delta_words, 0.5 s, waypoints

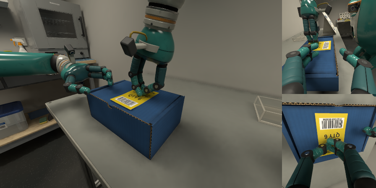R 6 112 272, -18 96 20, -75 -27 60, 0, tips 0 -2 143, 12 2 146, -12 4 145. L -118 97 284, 79 14 -60, -61 16 -77, 55, tips 0 37 146, 12 -35 147, -12 -35 147. Base. Head 51 24. Camera 1066, 0 41 91, 100 0 0

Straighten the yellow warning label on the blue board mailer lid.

R left 1 down 4 tipaway 0t500505498i500495498m500496498 L left 55 up 55 away 47 tipaway 0 open 25t500512500i500487500m500488500 B500500500
